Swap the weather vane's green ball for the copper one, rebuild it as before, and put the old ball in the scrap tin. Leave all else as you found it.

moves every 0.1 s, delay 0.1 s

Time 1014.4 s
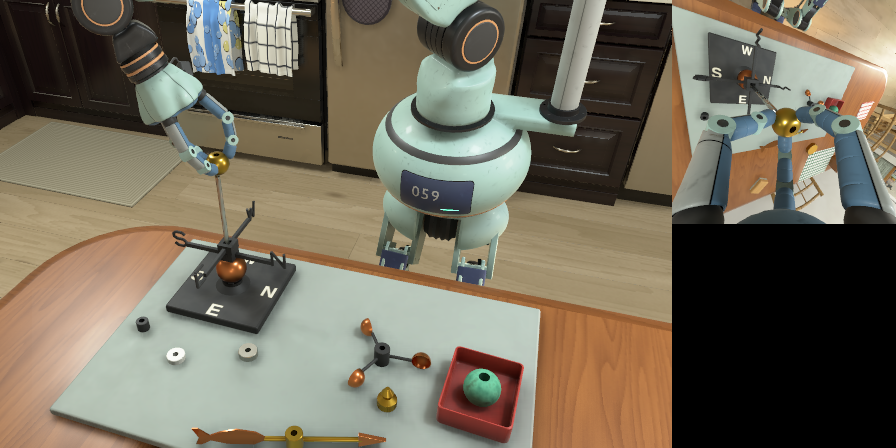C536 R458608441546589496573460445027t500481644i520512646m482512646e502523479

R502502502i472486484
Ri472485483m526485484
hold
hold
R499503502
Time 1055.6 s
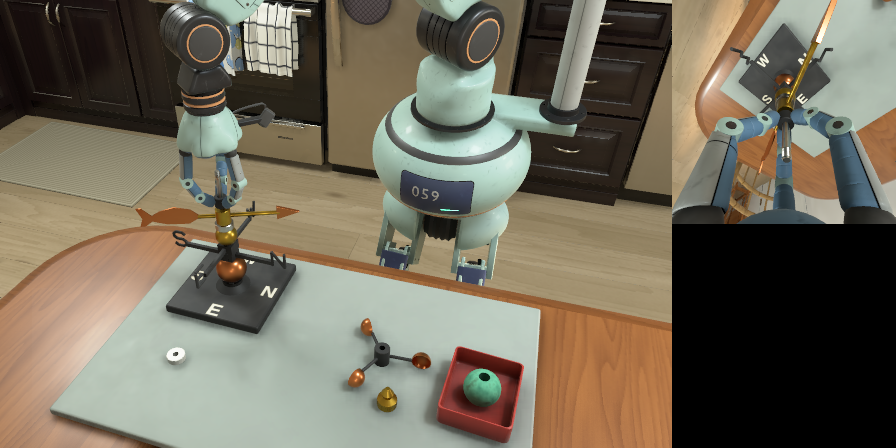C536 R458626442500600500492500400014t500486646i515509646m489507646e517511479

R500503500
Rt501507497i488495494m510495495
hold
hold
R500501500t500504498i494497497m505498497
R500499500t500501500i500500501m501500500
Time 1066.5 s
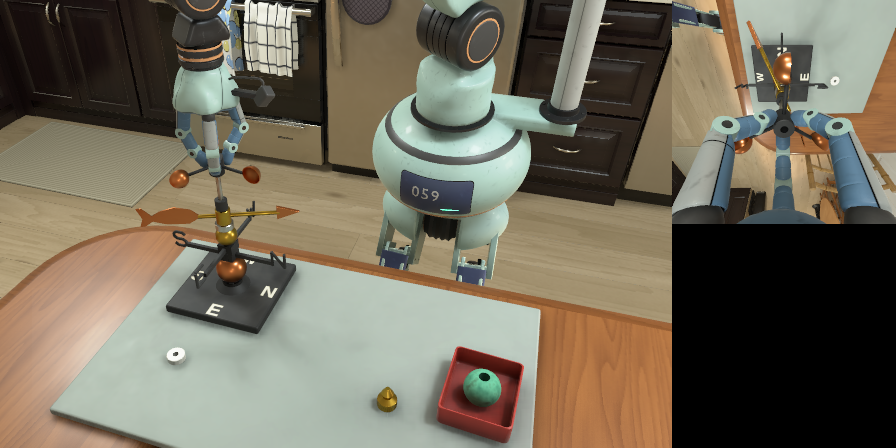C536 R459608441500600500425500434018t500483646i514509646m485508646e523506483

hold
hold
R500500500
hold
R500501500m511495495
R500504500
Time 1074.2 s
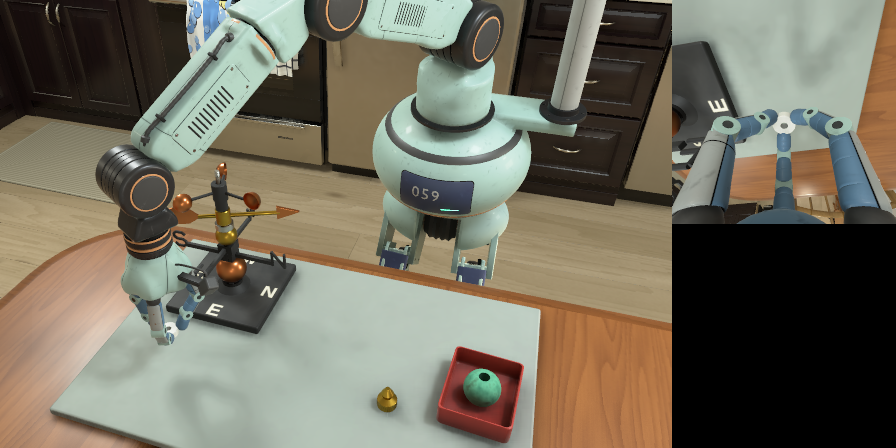C536 R442654403500600500417499445021t500483646i515508646m482510647e498553455

R506453512501494500500
R508455518501491499500
R510458523500488499500
R512460527500486500500
R513461529501484500500
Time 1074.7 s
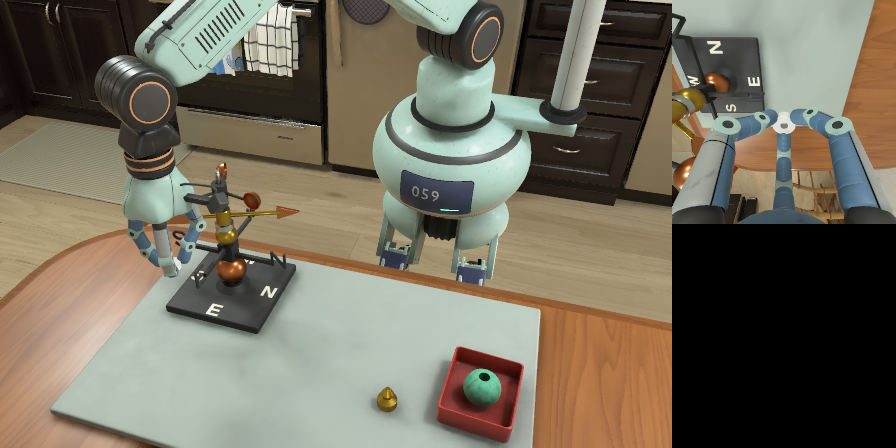C536 R446629412500600499427499432021t500483646i515508646m482510647e505533463

R513463529501484500500
R513463529501485500500
R513463530501485499500i487495494
R513466530501485499500
R513475531500485500500
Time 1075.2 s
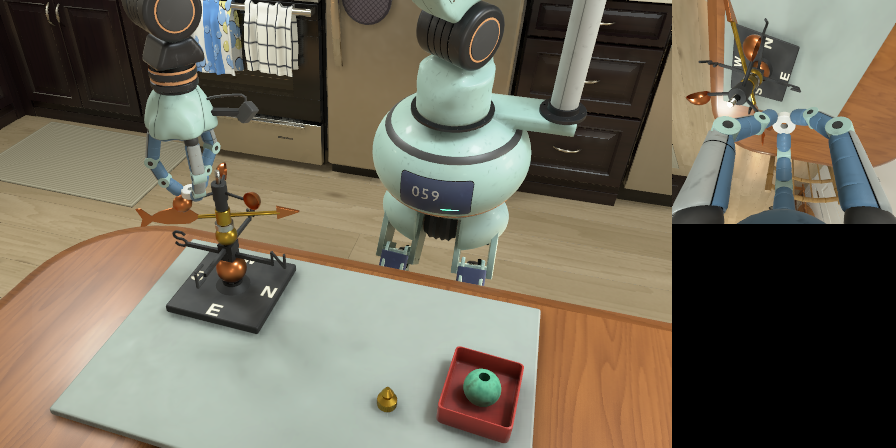C536 R453608429500600500450500413021t500483646i515509646m482510647e516514475

R514487530500487500500
R511495524501491499500
R508500517501494499500
R504503509
R501503503
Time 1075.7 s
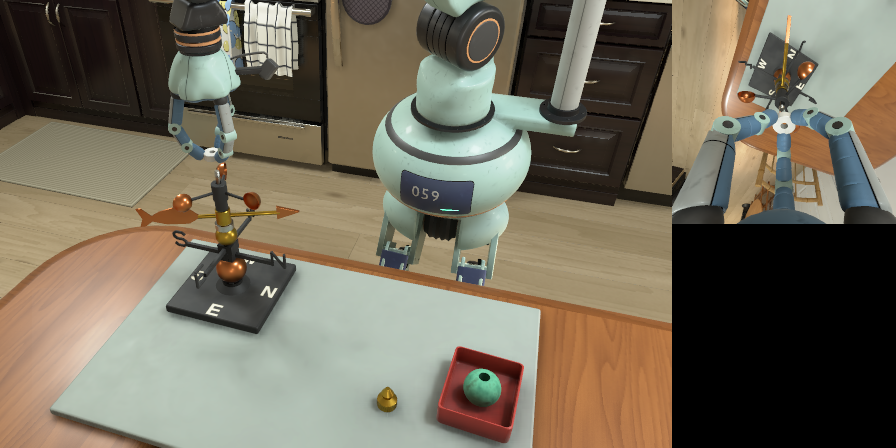C536 R459604442500600500467500406021t500483646i515509646m482510647e525505485

R499502500501500500500
hold
hold
hold
R500503500
R500505500
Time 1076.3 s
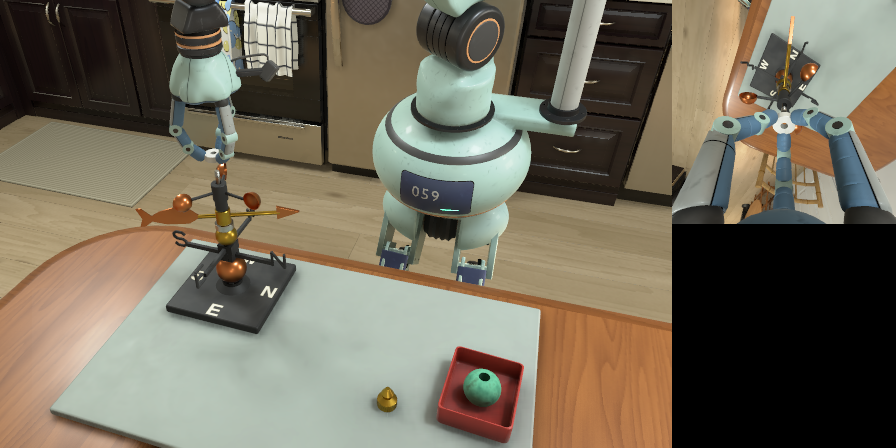C536 R459604442500600500467500406021t500483646i515509646m482510647e525505484

R500507500
R500508500
R500509500
R500508500
R500506500
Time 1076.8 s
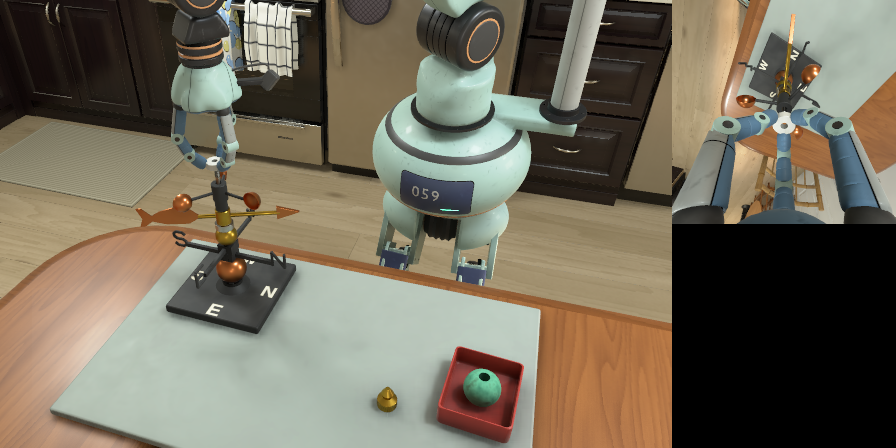C536 R459608442500600500467501406021t500483646i515509646m482510647e523506484

R500505500
R501504500
R500503500
hold
hold
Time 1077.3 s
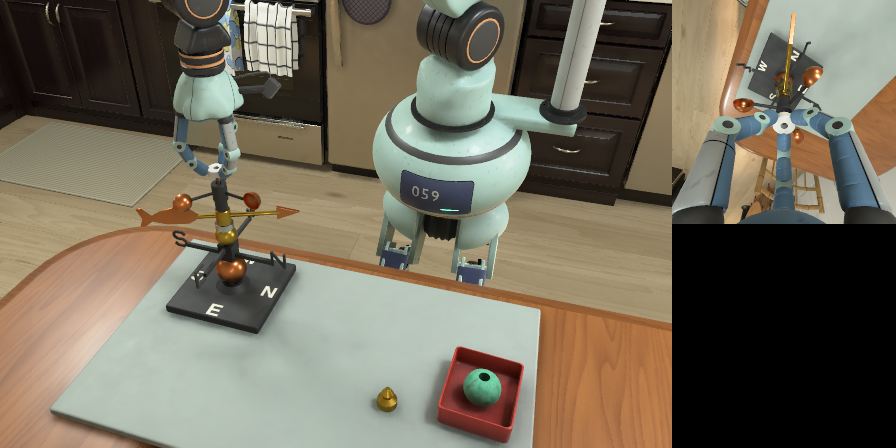C536 R459611442500600500467501406021t500483646i515509646m482510647e523507483

R500500500
hold
R500501500
R500503500
R499506500
R499509500
R500510500
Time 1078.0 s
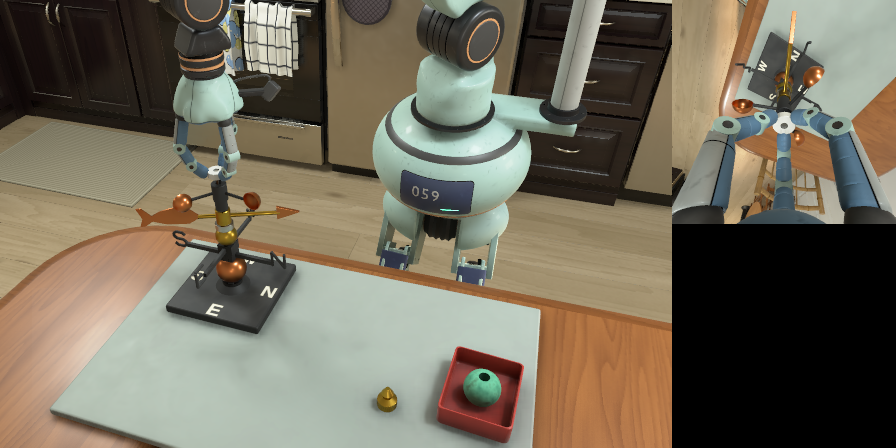C536 R459612442500600500467501406021t500483646i515509646m482510647e522507483

R500508500
R499504500
R500502500
hold
hold
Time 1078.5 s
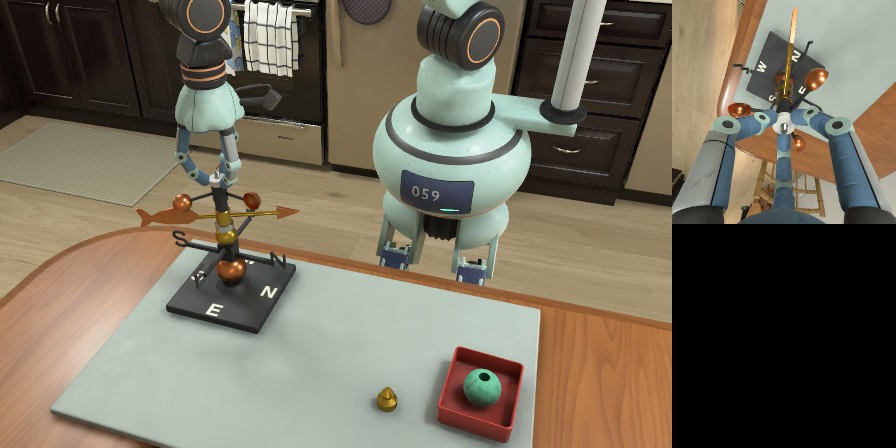C536 R459615442500600500467500406021t500483646i515509646m482510647e521508482

R499500500t500507497i490497495m511494495
R499498500t500502499i496499499m504498499
R500494500t500499500i501500500m499501500
R500487500t500497500i502501500m497501500
R501478498500499500500t500495500i504503500m496502500
R504474495500497500500t500484499i514509499m487507499
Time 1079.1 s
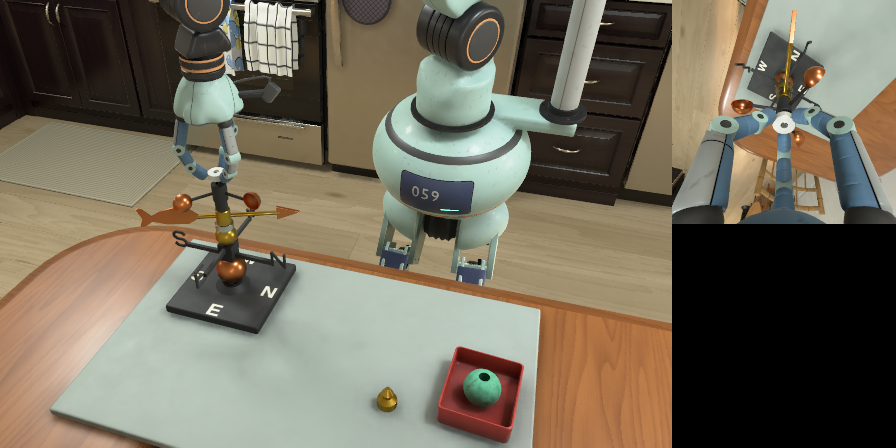C536 R459611442500600500467500406026t500480646i517509647m480511647e522507483

R513482488500493500500t500486500i512507500m491506499
R521493481500488500500t500491500
R525504475500485500500m499501500
R526513474500483500500
R527520474500482500500
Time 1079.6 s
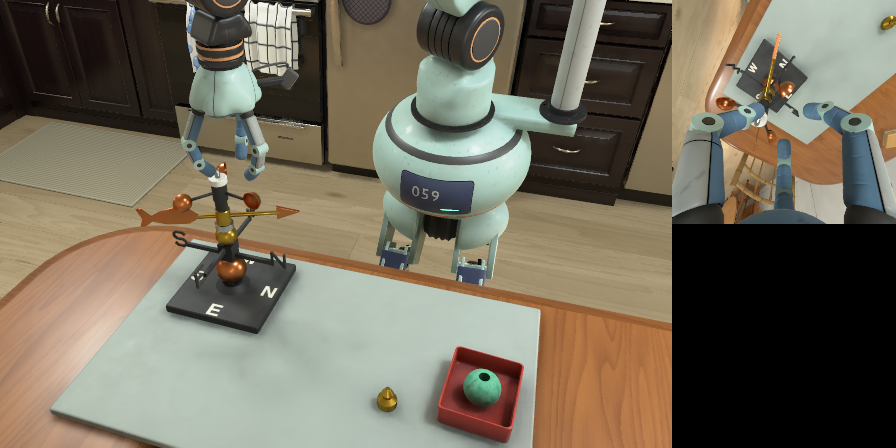C536 R468606432500600500486500401052t500466646i529517646m470517646e528505482

R526522474499482500500
R526522475499482499500
R526523474500482499500
R526522474500483500500
R526522474500483500500
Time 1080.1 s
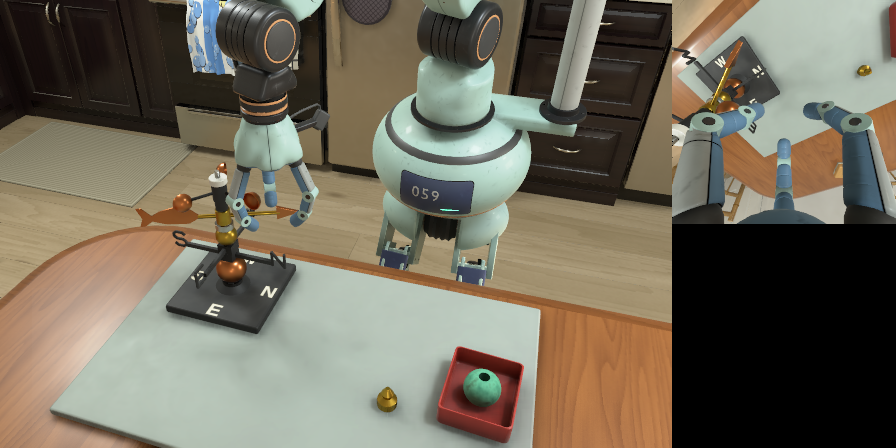C536 R483619418500600501521501402052t500466646i529517646m471517647e529508474

R527522475499482500500
R526523475499482500500
R526522475500483500500
R526522474500482500500
R526522475499482500500
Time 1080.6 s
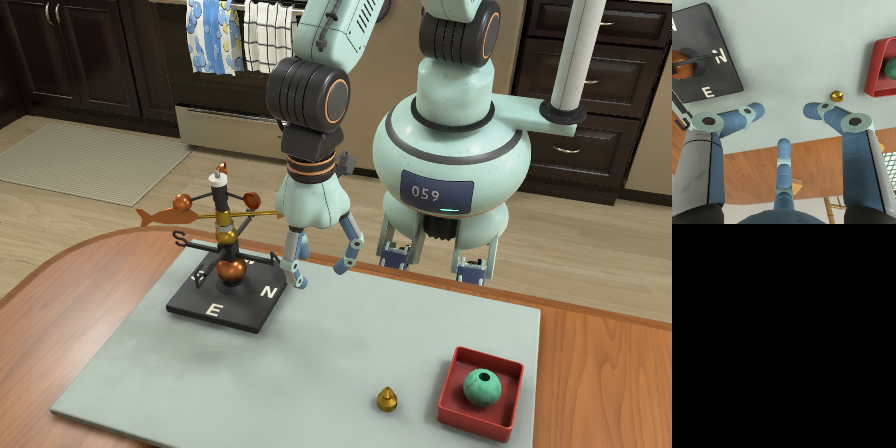C536 R497631404500600501552501415052t500466646i529517646m471517647e531514464

R526523475499482500500
R526522474500482500500
R526522474500483500500
R526522475499483499500
R526523475499482499500
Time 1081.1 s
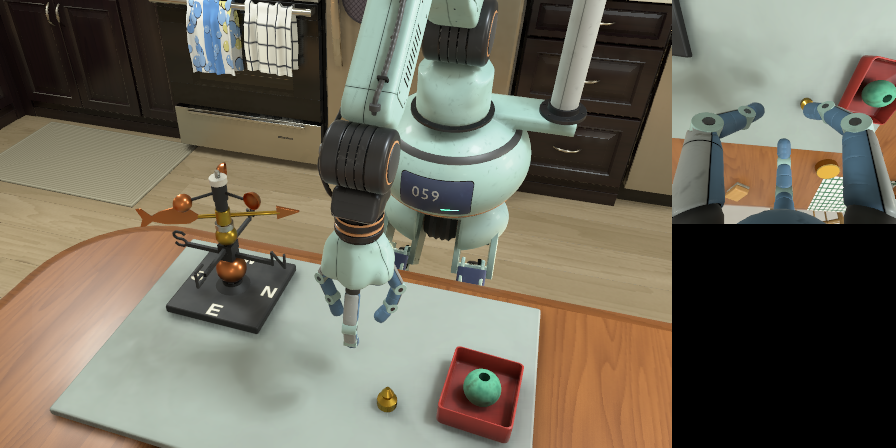C536 R511643390500600501578501437052t500466646i529517646m471517647e535523452

R522524479500485500500
R516524484500489500500
R509525491499494500500
R503523498
R500515501
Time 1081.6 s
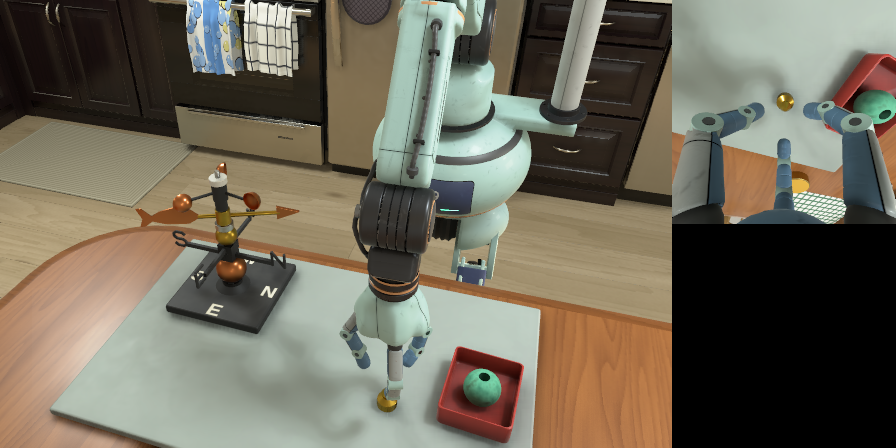C536 R520657381500600500589500455052t500466646i529517646m471517647e538534442

R500507500
hold
hold
hold
R500505500t500505500i496498500m504497500
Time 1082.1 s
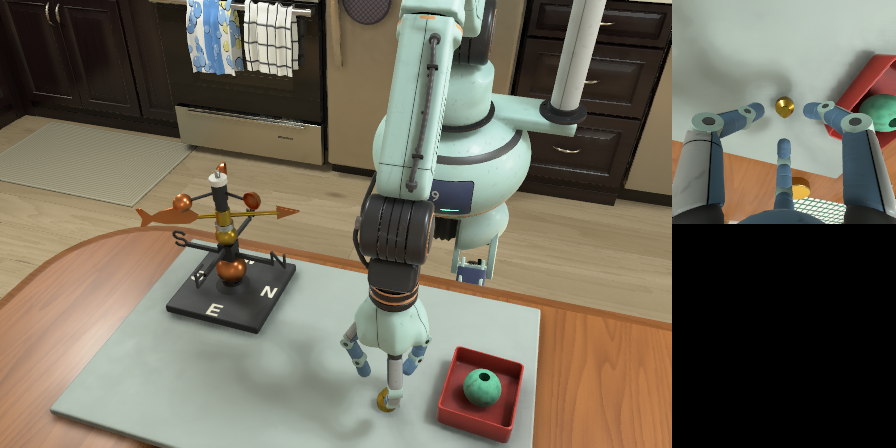C536 R520660381500600500589500455052t500466646i529517646m471517647e537536441

R500511500
R500518500i496498500m504498500
R500523500t500504500i496497500m504498500
R500520500t500504500i496497500m504498500
R500513500t500504500i496497500m504498500
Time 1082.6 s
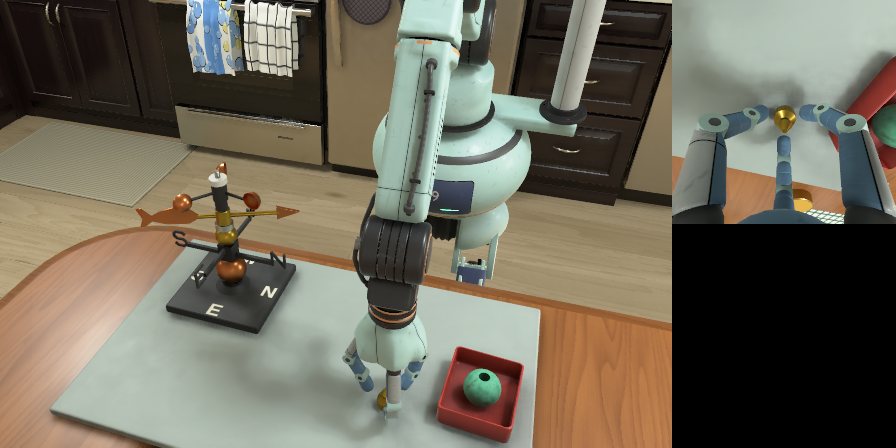C536 R520668381500600500589500455040t500472646i524514647m476514647e537541438

R500506501t500504500i496498500m504498500
Rt500504500i496498500m504498500
Rt500504500i496498500m504498500
Rt500504500i496498500m504497500
Rt500504500i496498500m502499500
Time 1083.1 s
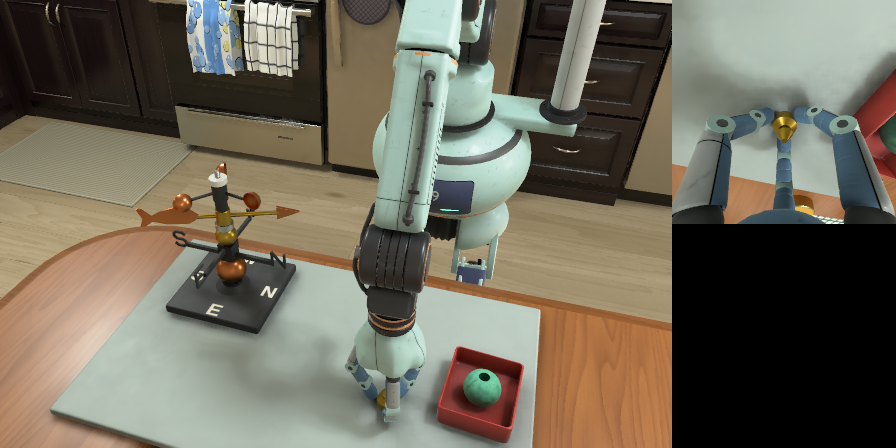C536 R520670381500600500589500455027t500479646i518511647m481511647e536543437

Rt500504500i496498500m499500500
Rt500501500i497498499m504498499
Rt500505498i492495496m510495496
Rt500507496i490494494m513493494
Rm511494495
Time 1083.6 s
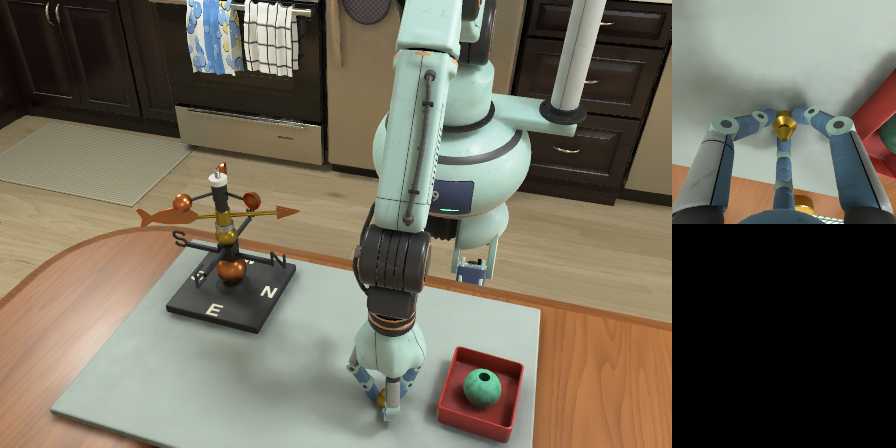C536 R520670381500600500589500455023t500481647i516509647m483510647e536543437

hold
R500495500
R499489500i491496496
R497480502500499500500
R494472506500498500500
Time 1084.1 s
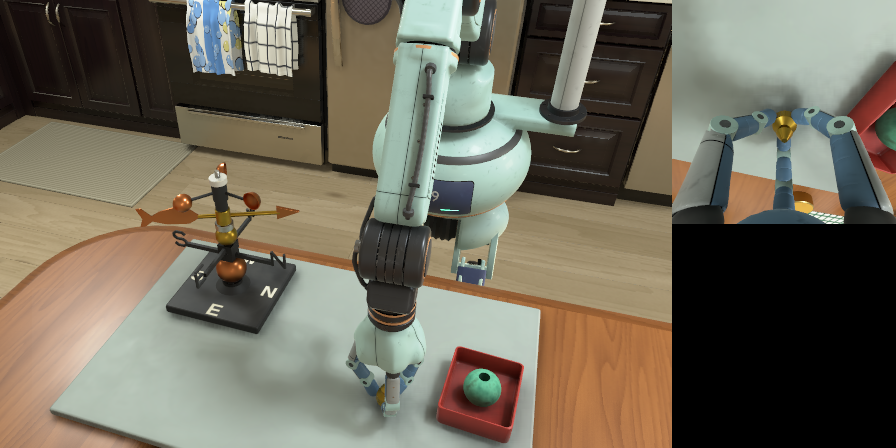C536 R520667382500600500589500455022t500481646i516509646m483510647e536542438

R485469515500497500500t500507497i489495495m511494494
R477469522500495500500t500508496i488494494m513493493
R472469527501494500500t500509496i487493493m514492493
R471468529501494500500
R471469528500493500500
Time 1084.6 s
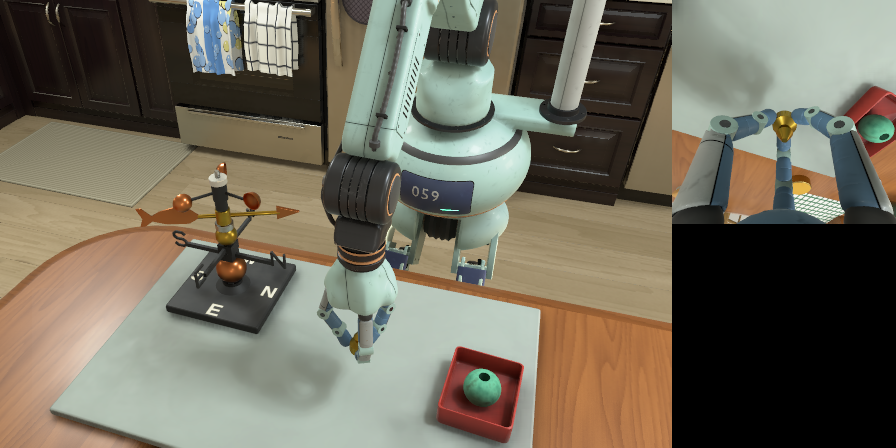C536 R509650392500600500593500462022t500481646i516509646m483509646e533528448

R471469528500493500500
R471468529501494500500
R470468529501494500500
R470469528501493500500
R470468528501493501500
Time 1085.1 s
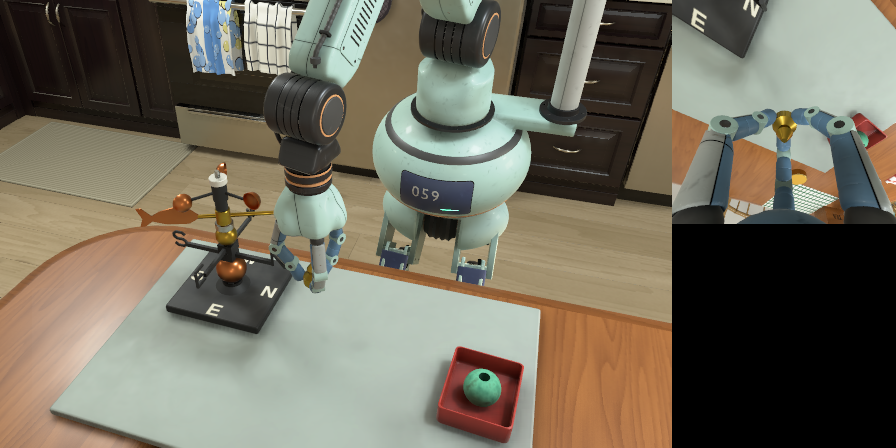C536 R493633408500600499597499474022t500481646i516509646m483509646e530516463

R471468528501494501500
R471469528500494500500
R471469528500493500500
R471468528501493500500
R471468528501494500500
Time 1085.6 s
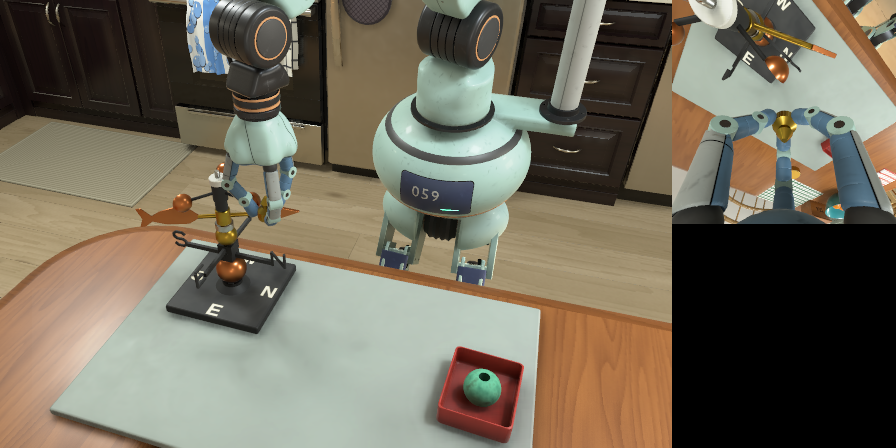C536 R477616424500600499599500487022t500481646i516509646m483509646e529508476

R470470529500494501500
R470478529500494501500
R471485528501494500500
R477493522501495500500
R484499515
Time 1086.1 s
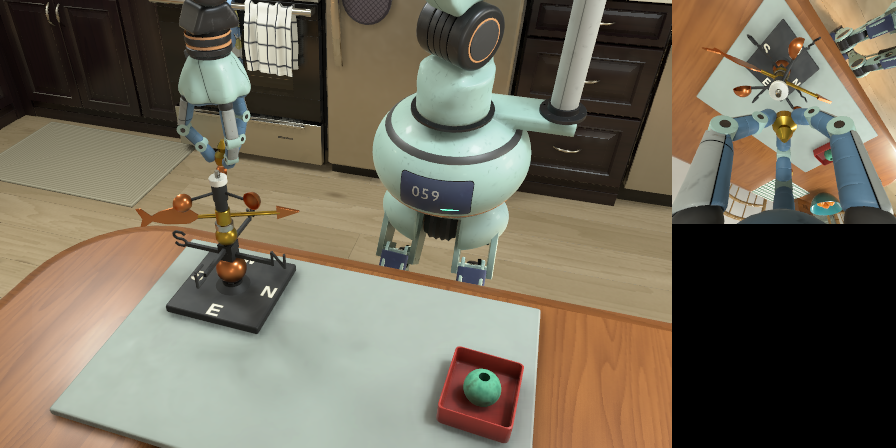C536 R461603439500600500600500498022t500481646i516509646m483509646e527505484

R492503507
R498504502501499501500
R500502500
R500500500500500500500
R500500500
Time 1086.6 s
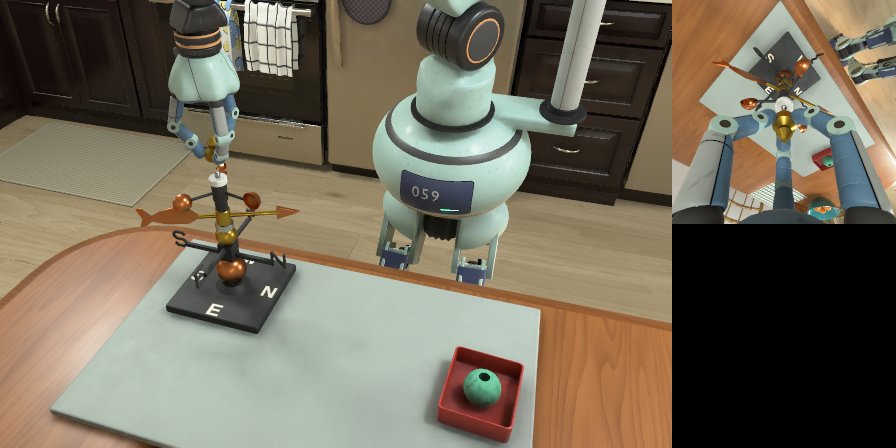C536 R458604442500600500600500501022t500481646i516509646m483509646e525505485

hold
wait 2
R500502500
R500505500
R500508500
R500508500
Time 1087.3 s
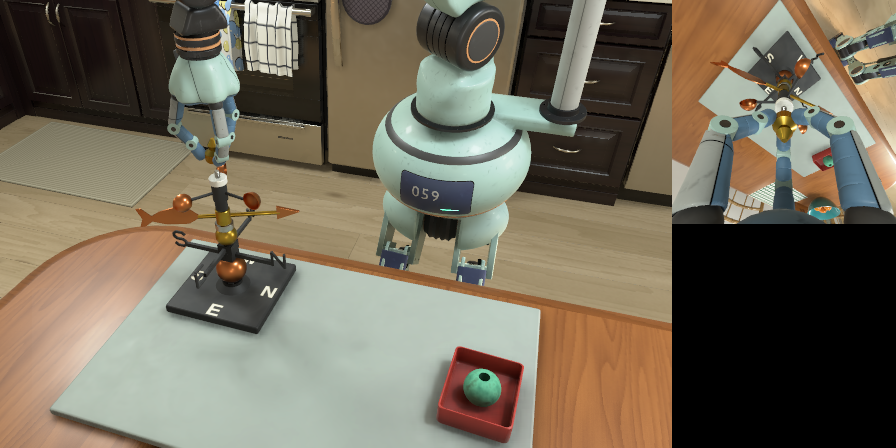C536 R458605442500600500600500500022t500481646i516509646m483509646e524506484

R500508500
R500507500
R500506500
R500505500
R500504500
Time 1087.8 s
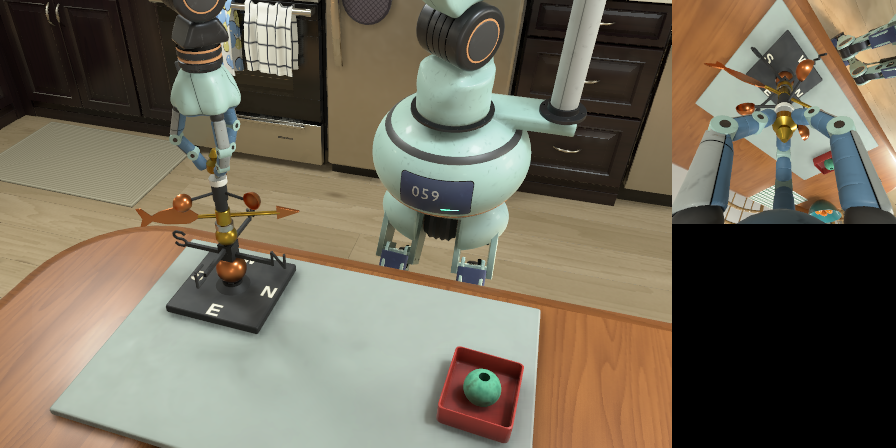C536 R458610442500600500600500500022t500481646i516509646m483509646e523507483

R500502500
R500501500m514494493
hold
hold
R500500500500522500500t500514493i481491489m520490489
R500500501500544500500t500515492i480490488m521489488
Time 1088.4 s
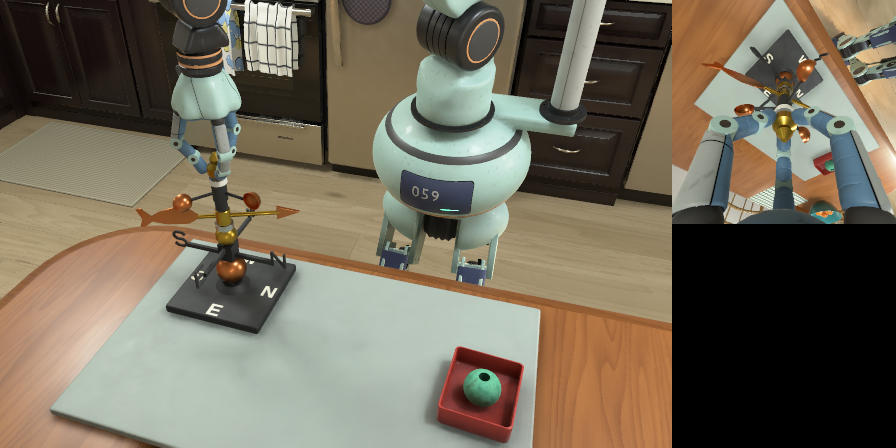C536 R458611442500600500600500500021t500481646i516509646m483509646e522507483

R500500501500551500500i479490488
R501500500500551500500t500515493
R501500500500551500500m520487488
R501500500499552499500i479491488
R501500500499552499500
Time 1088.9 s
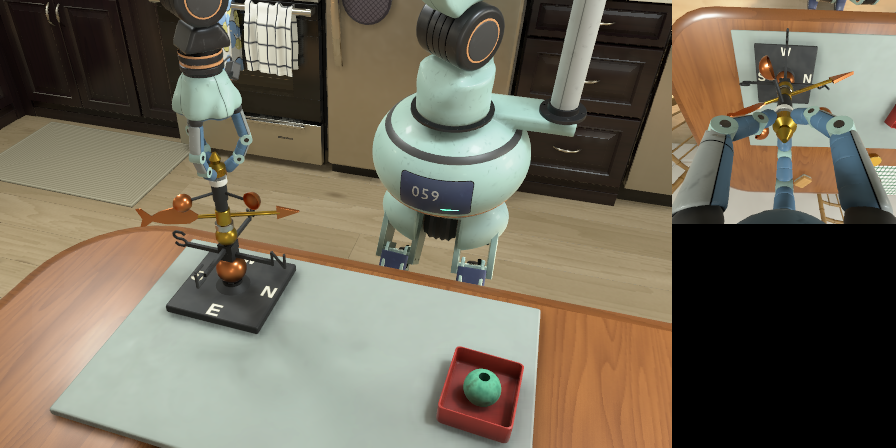C536 R458611442500600500562501421021t500482645i516508646m484510646e523507483

R500500499500552500500
R500500499500552500500
R500500499500552500500
R500500499500552499500
R500500499499552499500
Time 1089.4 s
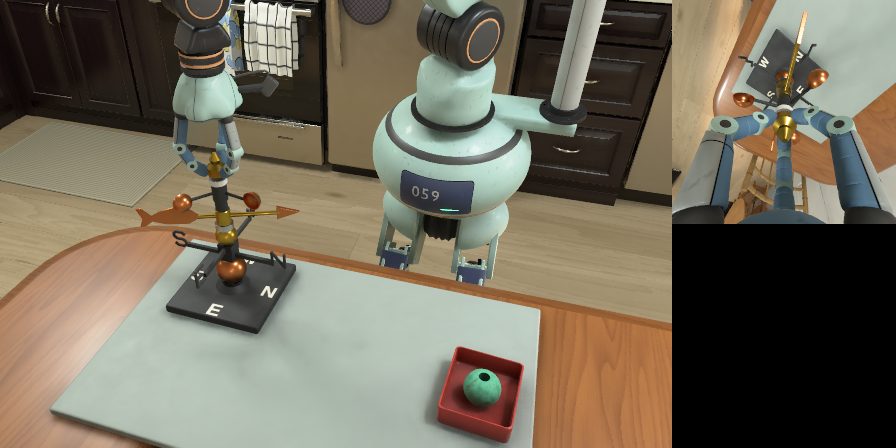C536 R459611442500600500469500405021t500482646i516508646m484510646e523507483

R500500499499552500500i478492489
R500500499500552500500
R499500499500552500500
R499500499500552500500
R499500499499552500500
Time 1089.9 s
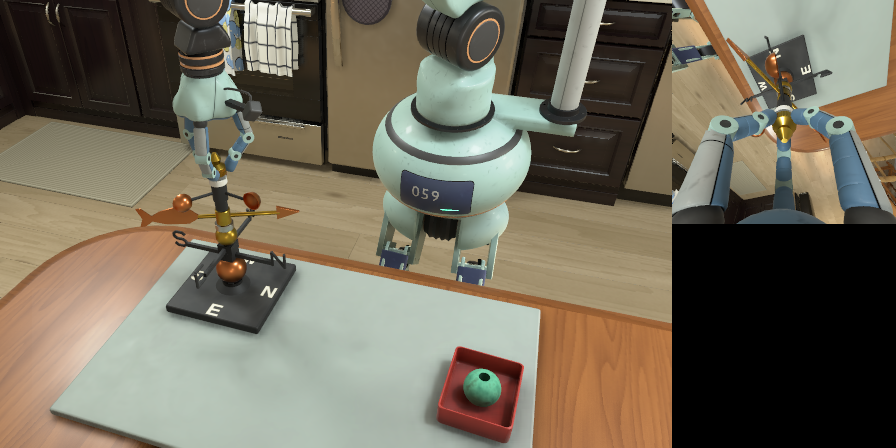C536 R459611442500600500404500472021t500482646i516508646m483509646e523507483

R499500499499551500500
R499500500500552499500
R499500500500552499500
R499500500500553500500
R499500500500552500500
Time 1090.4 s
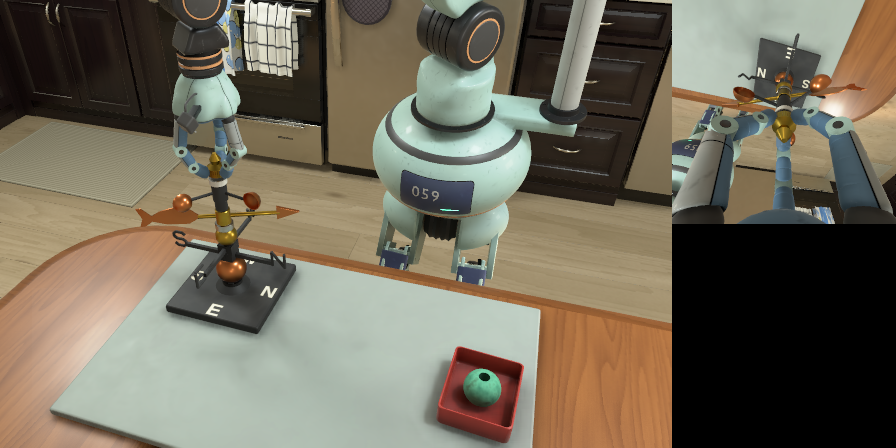C536 R458611441500600500424500565021t500482646i515508646m483509646e522507483

R499500500500552500500
R499500501500552500500
R499500501500552500500
R499500501500551500500
R500500501500552500500
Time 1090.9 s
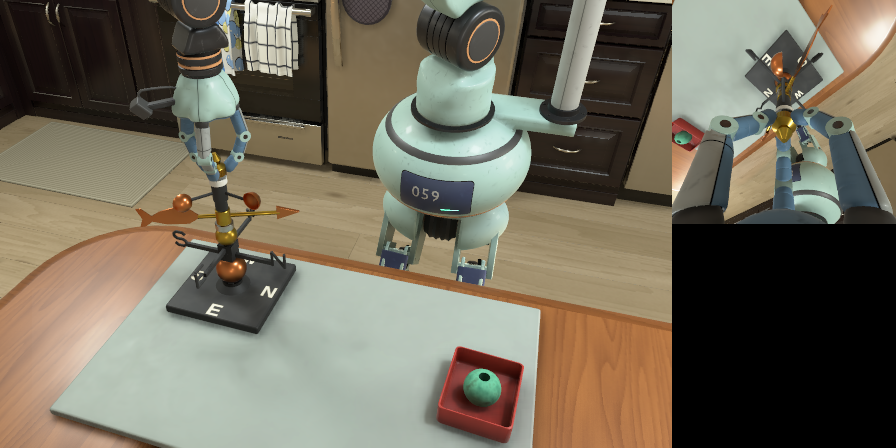C536 R458611442500600500512500599021t500482646i515509646m483509646e522507483

R500500501500548500500
R500500500500530500500
hold
hold
hold
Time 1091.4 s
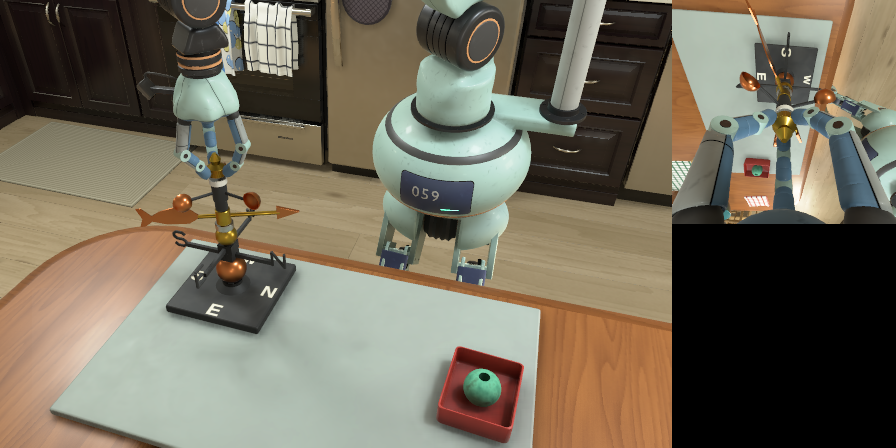C536 R458611442500600500570500571021t500482646i515509646m483509646e522507483

R500500500500498500500t500508497i489495495m511494495
R500500500500496500500t500499500i499500500m501500500
R500500500500495500500t500498500i502501500m498501500
R500501500500491500500t500497500i503502500m497502500
R500501500500474500500
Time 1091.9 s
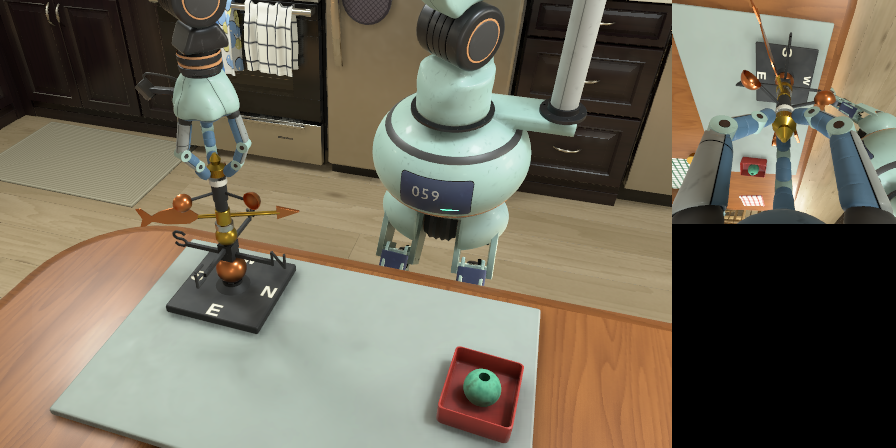C536 R458611442500600500567500574024t500480646i517510647m481510647e522507483

R500500500500456500500
R501500500500447500500
R501500500500446501500t500499500i502501500
R500500500500446501500
R500500500500446500500t500499500
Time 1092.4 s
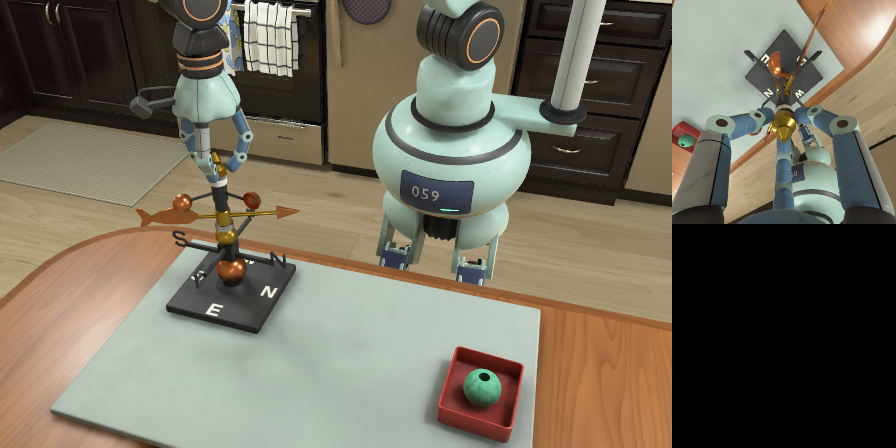C536 R458611442500600500496500600029t500478646i519511647m479511647e522507483

R500500500500446500500t500499500m500501500
R500500500500446500500
R500500500500445500500
R500500500500446500500
R500500500500446500500
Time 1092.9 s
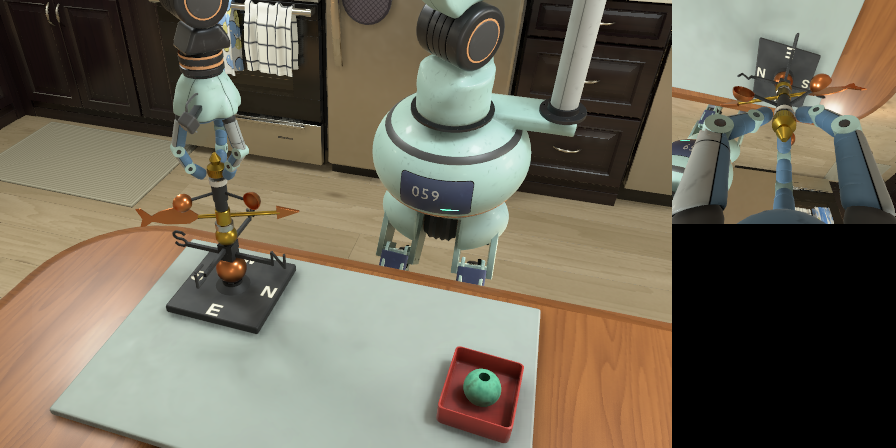C536 R459611442500600500412500548031t500477646i521512647m479512647e522507483

R500500500500447500500
R500500500500446500500
R499500500500445501500
R499500500500446501500
R500500500501446500500
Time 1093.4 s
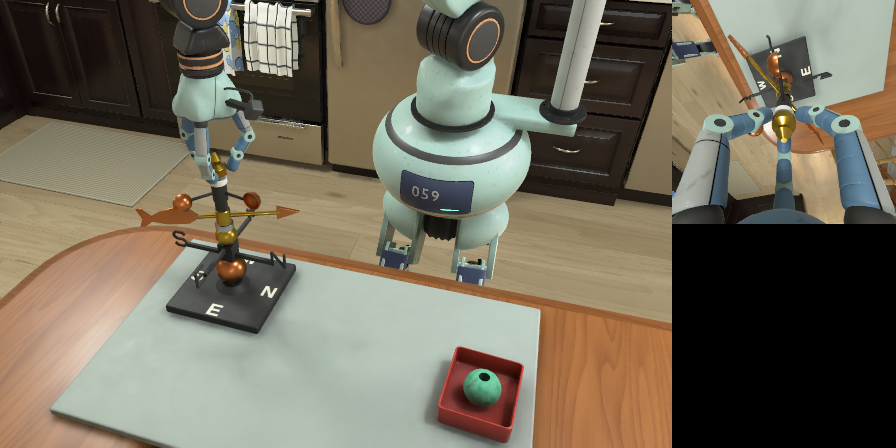C536 R458611442500600500414500450031t500477646i521512647m479512647e522507483

R500500500501446500500
R500500500500446500500
R500500501500446500500
R500500500500446501500
R500500500500446501500
